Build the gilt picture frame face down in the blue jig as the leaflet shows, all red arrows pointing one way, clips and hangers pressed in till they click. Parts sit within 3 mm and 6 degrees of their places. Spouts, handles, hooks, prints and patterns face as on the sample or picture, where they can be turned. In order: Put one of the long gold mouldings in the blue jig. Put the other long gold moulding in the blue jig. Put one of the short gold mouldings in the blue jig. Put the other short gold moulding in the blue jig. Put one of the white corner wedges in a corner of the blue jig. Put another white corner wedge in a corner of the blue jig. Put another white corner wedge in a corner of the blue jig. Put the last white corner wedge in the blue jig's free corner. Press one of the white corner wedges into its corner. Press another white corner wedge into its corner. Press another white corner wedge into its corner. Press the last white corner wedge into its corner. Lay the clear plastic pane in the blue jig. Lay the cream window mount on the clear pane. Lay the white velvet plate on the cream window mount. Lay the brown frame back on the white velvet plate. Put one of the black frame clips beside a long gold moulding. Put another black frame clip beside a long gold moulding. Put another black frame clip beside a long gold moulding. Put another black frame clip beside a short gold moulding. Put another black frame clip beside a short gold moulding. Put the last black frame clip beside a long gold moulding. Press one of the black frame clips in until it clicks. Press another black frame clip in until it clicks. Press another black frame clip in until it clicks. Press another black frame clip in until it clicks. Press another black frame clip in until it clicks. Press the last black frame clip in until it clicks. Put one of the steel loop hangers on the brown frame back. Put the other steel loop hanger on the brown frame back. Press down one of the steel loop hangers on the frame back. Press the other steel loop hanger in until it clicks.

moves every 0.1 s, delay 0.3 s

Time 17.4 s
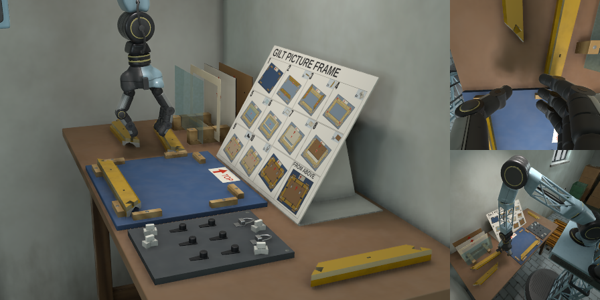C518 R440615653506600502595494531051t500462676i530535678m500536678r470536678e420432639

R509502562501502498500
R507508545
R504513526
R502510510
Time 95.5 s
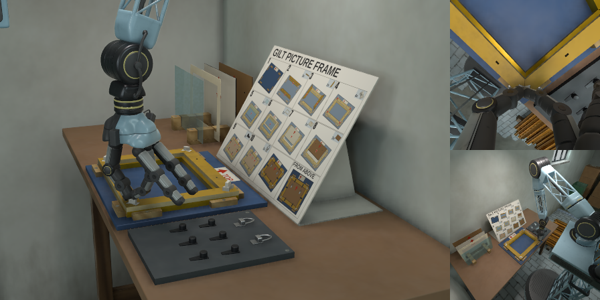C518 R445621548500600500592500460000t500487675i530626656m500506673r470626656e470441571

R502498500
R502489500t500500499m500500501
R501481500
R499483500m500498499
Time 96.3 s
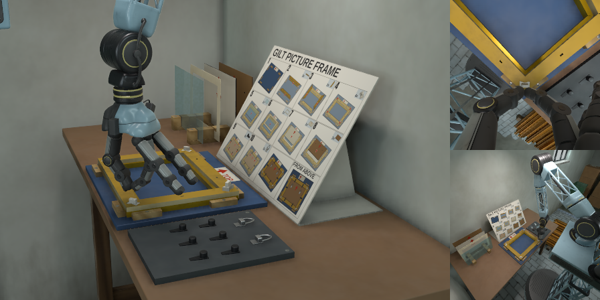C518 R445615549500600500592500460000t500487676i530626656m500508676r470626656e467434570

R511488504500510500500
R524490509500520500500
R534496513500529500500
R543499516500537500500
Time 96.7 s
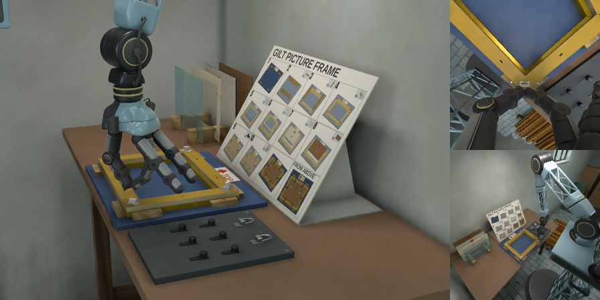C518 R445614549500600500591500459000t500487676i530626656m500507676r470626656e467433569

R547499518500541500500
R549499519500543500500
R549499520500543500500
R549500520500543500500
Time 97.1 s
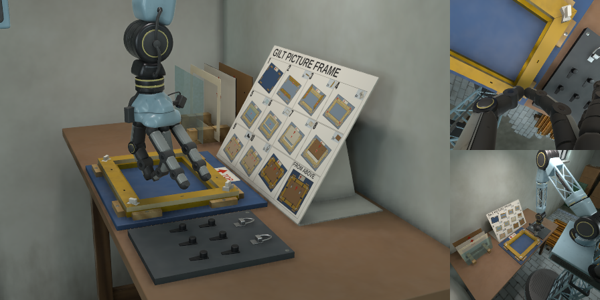C518 R458611553500600499569500428000t500487676i530626656m500507676r470626655e465427561

R548500519500542499500
R544500517500539499500
R539501515500534499500
R528505511500524499500
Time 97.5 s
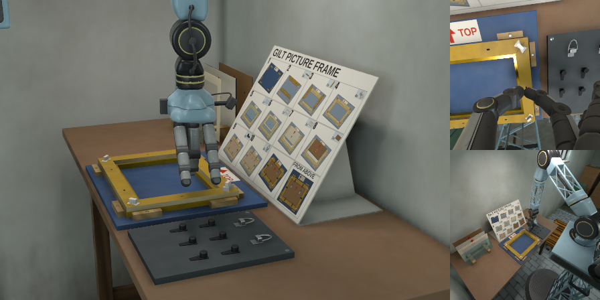C518 R478611562499600499514499401000t500487676i530626656m500507676r470626655e465427561

R518508507500515499500
R508507503
hold
R499500499500500500500
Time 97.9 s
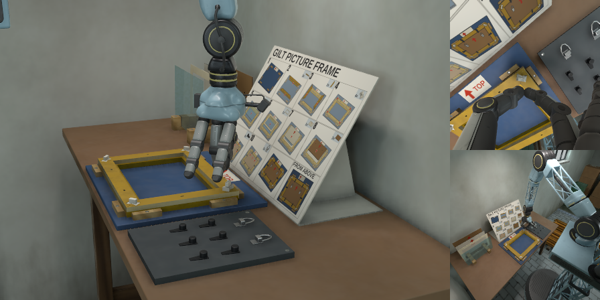C518 R494612568499600499466499406000t500487676i530626656m500507676r470626655e466430569

hold
hold
R500509499
R501516499501500499500
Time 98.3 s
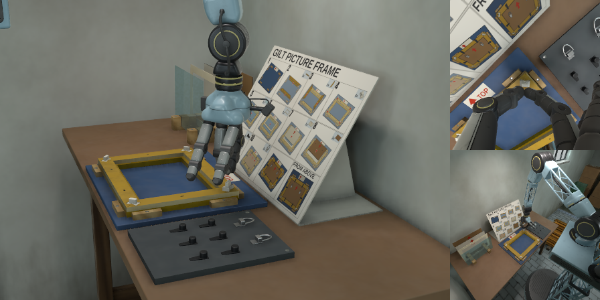C518 R496614569499600500461499408000t500487676i530626656m500507676r470626655e466432570

R501517499
R501512499
R499510500
R499513501t500505498m500499500
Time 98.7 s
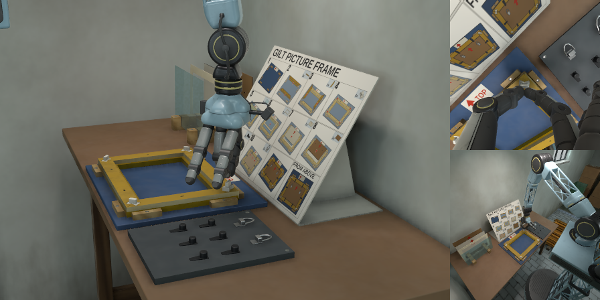C518 R495617568499600500461500408000t500487676i530626656m500507676r470626655e468435569

R500516500t500507497m500498501
R500517499t500508497
R498515498m500497501
R497515498t500508498m500495501
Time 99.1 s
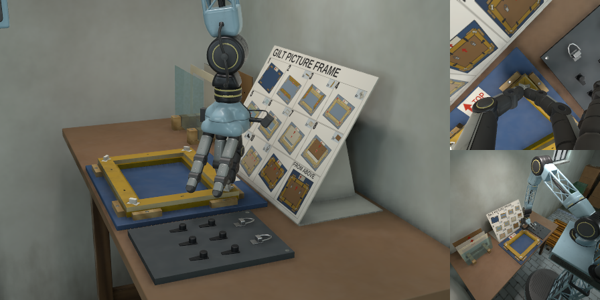C518 R496620569500600501460500408000t500487676i530626656m500506674r470626655e470438568

R498515500t500510497m500494500
R499515502499500501500t500512497
R499514501t500513496
R498511499t500514496
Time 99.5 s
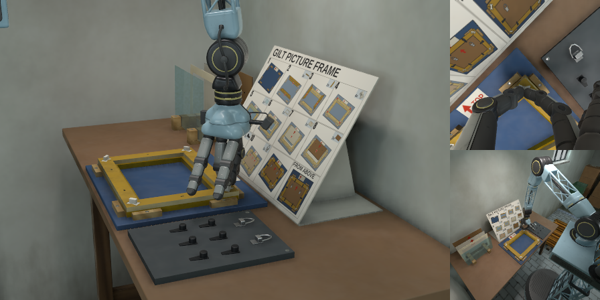C518 R496621568501600501461501408000t500488675i530626656m500506674r470626655e470439567

R497506498
R498499498t500500499m500499501
R498489498e496490498
R498481499
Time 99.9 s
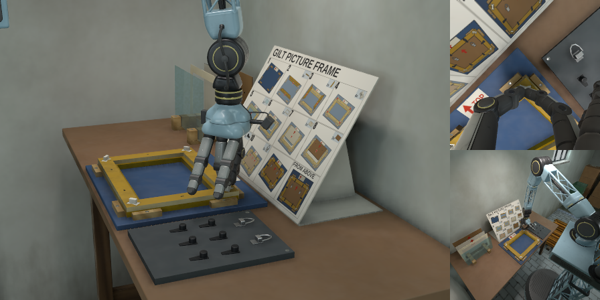C518 R496621569500600501460501408000t500489675i530626656m500507674r470626655e470439568

R499482500t500502499
hold
hold
hold
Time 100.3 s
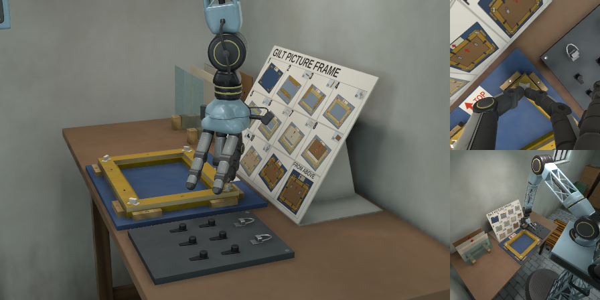C518 R496617568500600500460500408000t500487676i530626656m500508675r470626655e468435567

R500498499
R500496500
hold
hold
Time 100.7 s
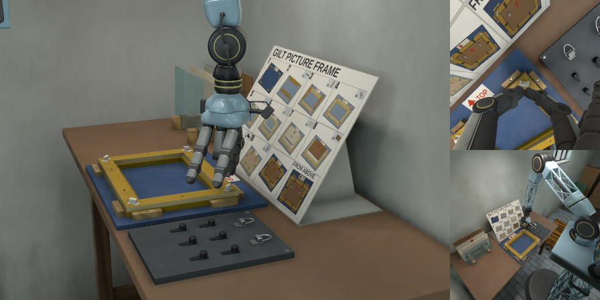C518 R496615568500600500461500408000t500487676i530626656m500508675r470626655e467433568

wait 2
Rt500502499m500499500r500502498
Rt500491504i500495504m500510505r500497503
Rt500469508i500484512m500528510r500488510
Rt500438506i500474518m500554508r500475518
Rt500435499i500474516m500568499r500469519
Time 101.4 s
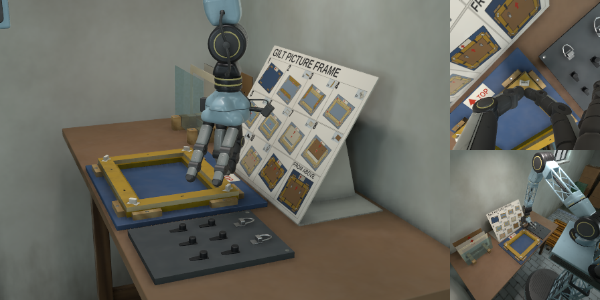C518 R496614568500600500461500408000t500487676i530626656m500508675r470626655e467433568

Rt500451493i500479511m500545496r500476512
Rt500472492m500531492
Rt500484494
hold
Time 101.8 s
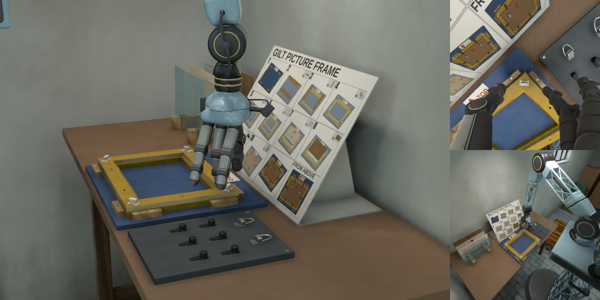C518 R496614568500600500461500408100t500437685i530602672m500560686r470603672e467433568

R499499501t500498498i500497500m500501498r500497500
R496493507500497500500t500504499i500494500m500496499r500494500
R492486517500493500500t500508499i500491500m500492500r500492500
R484481533499487500500t500509499i500490500m500491500r500491500
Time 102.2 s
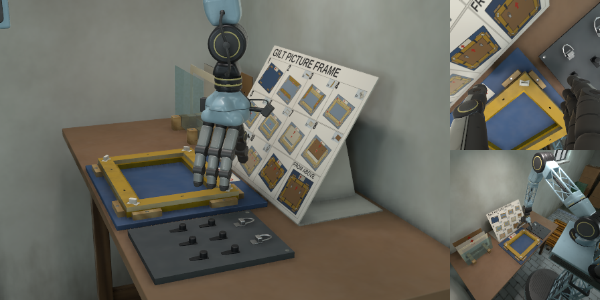C518 R496614568500600500461500408152t500409677i530591678m500589678r470590678e467433568

R476480546499482500500t500510499i500490500m500490500r500490500
R471481554499479500500t500509500i500490500m500490500r500489500
R470482556499478501500t500508500i500490500m500490500r500489500
R469482557499477501500t500507500i500489500m500489500r500489500
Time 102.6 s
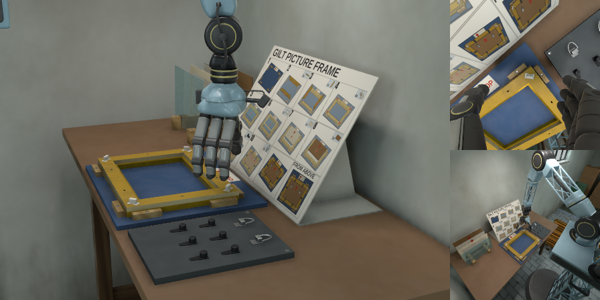C518 R492609575500600500469500405142t500416676i530581678m500581678r470581678e463428573

R469481557499477500500t500506500i500489500m500489500r500489500
R470482558499477500500t500507500i500489500m500489500r500489500
R471482558498477500500t500508500i500489500m500489500r500489500
R472483558498476500500t500509500i500489500m500489500r500489500e464487537
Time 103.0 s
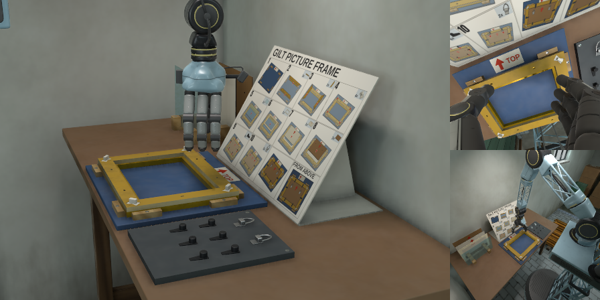C518 R480602597500600498500498400119t500426676i530568678m500568678r470567678e452420591

R474482559499475500500t500510500i500489500m500488500r500489500e465488531
R476483559499475500500t500510499i500489500m500488500r500489500e467490528
R478483561499475500500t500510499i500488500m500488500r500489500e467492527
R480484563499474499500t500510500i500488500m500489500r500488500
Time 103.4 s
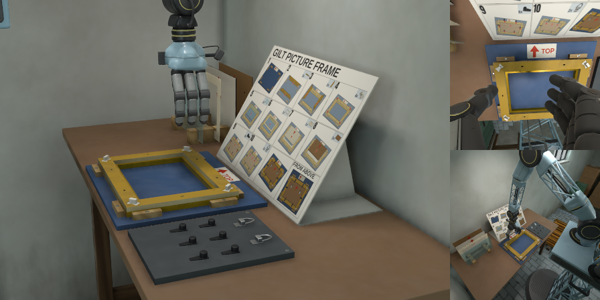C518 R468594621501600496533496406097t500434676i530554678m500554678r470553678e437414609

R482485563500473499500t500510500i500488500m500489500r500488500
R486485563500472499500t500511500i500488500m500489500r500488500
R489485563500472499500t500512500i500489500m500488500r500489500
R492487564499471499500t500512500i500489500m500488500r500489500
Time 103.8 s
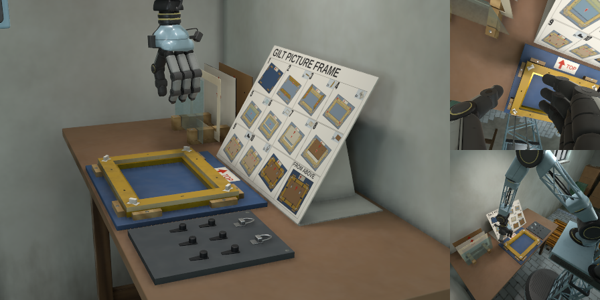C518 R458587645503600495565494424071t500445676i530540678m500540678r470540678e423411620

R494488565499470499500t500512500i500490500m500489500r500495500
R498489565500470499500t500512500i500495500m500495500r500495500
R502489565501470499500t500512500i500496500m500497500r500496500e505516510
R507490564501469498500t500512500e511520509
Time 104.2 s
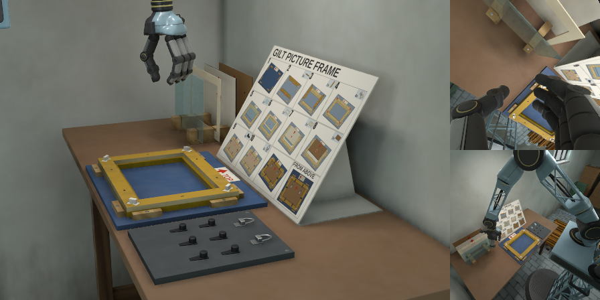C518 R453581671506600497589493456045t500458676i530526678m500526678r470526678e415412627

R511492564501469498500t500502500m500498500
R513496561501471498500t500507497i500495498m500494498r500494498
R513501554501474499500t500502500i500500501m500499500r500499500
R509510537501481499500t500504500i500501500m500501500
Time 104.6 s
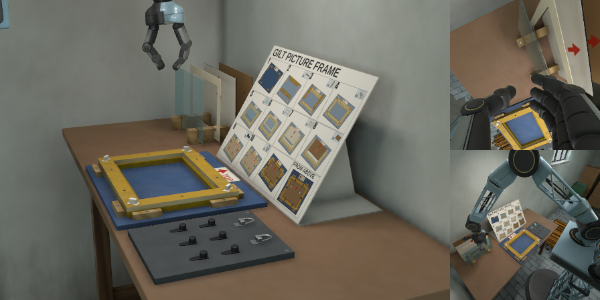C518 R454577698509600499600491498025t500472676i530520678m500520678r470521678e416418632

R505516519501490499500t500502501r500502501
R501513506501496499500t500504499i500498499m500498499r500498499
Rt500509496i500494498m500494498r500495498
R500500499501500500500t500499500i500501500m500501500r500501500
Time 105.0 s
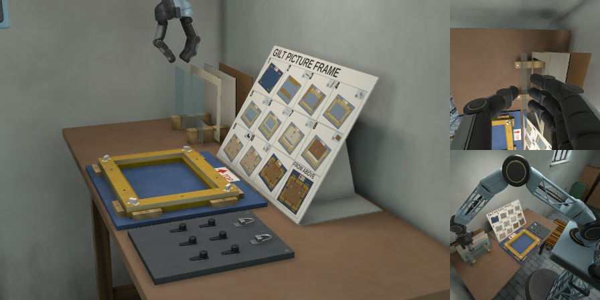C518 R458577720510599503594490534019t500476675i530519678m500518678r470518678e421431638

Rt500498502m500503501
R500502499
R500510499
R501519499
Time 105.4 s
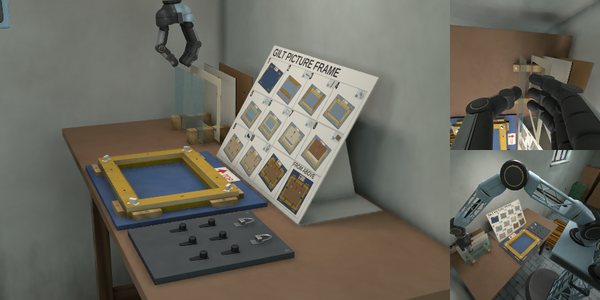C518 R458581722510599504592489537011t500482673i530516677m500516677r470516677e421434639

R502523499
R501520500
R500511500
hold
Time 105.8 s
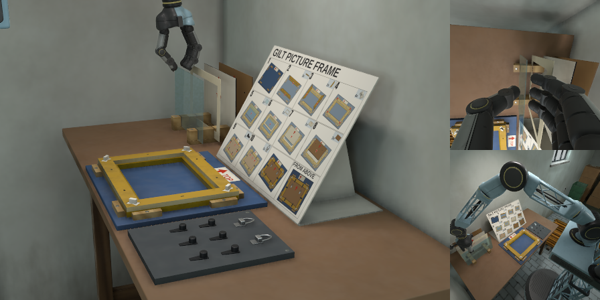C518 R458584722510599504592489537018t500478676i530519677m500519678r470519678e422436640

R500500500
hold
Rt500502500i500500501m500499501r500499501
Rt500506500i500496501m500496501r500496501
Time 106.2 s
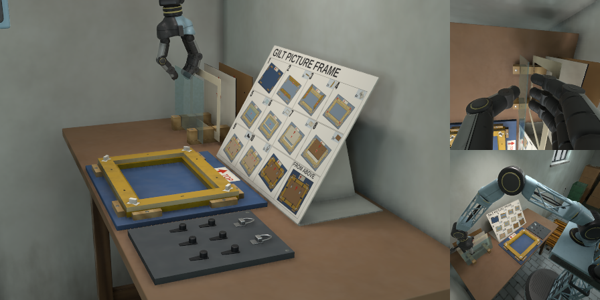C518 R459590722510599504592489537018t500478676i530519677m500519678r470519678e423440642

Rm500495500r500495500
Rt500506500i500494500m500494500r500494500
Rt500506500i500494500m500494500r500494500
Rt500506500i500494500m500494500r500494500
Rt500506500i500494500m500494500r500494500
